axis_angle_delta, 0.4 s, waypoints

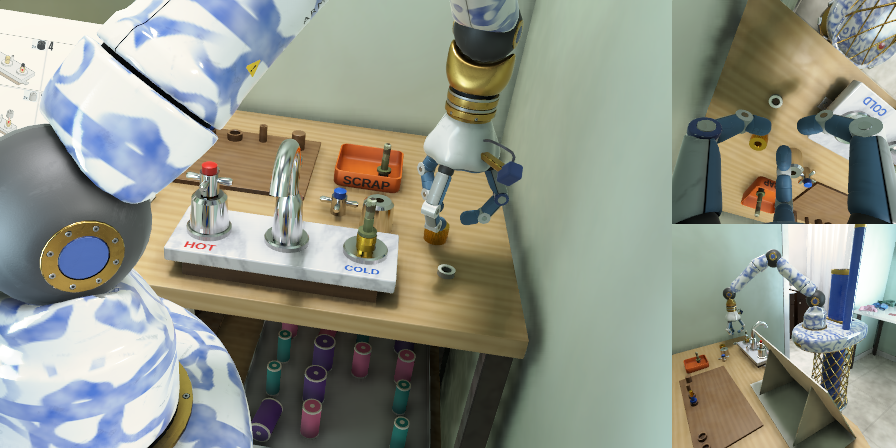R 480 -294 936, 1 0 -100, -5 100 0, 33, tips 0 -24 132, 22 12 132, -21 12 132. Base. Camera -282 -191 1372, 85 4 -52, 11 -99 10

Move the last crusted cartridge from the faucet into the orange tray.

position: -2.4 6.5 4.6; rotation: 0.03 0.05 -1.00 11.8; gripper: 2.6; thumb: 0.0 0.2 0.0; index: -0.3 -0.1 0.1; middle: 0.2 -0.1 0.1
base: 0.0 0.0 0.0
